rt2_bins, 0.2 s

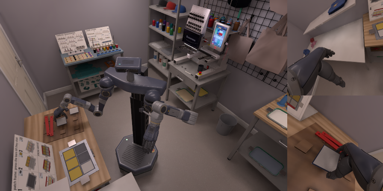R 358 -587 54, 2 -2 -100, 78 -62 3, 56, tips 15 -1 125, 15 96 126, 6 44 68, -10 40 60, -21 40 54. L 408 323 344, 0 0 -100, -100 0 0, 96, tips 15 12 123, 21 -106 124, 4 -106 125, -12 -107 122, -28 -104 102. Base. Camera 922 538 1203, -68 -33 -65, -43 90 0

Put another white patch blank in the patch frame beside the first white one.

0 142 160 130 126 131 129 146 128 129 128 128 128 128 128 128 127 128 129 127 128 128 127 128 128 128 128 128 128 0 128 128 128 128 128 128 128 128 128 128 128 128 128 128 128 128 128 128
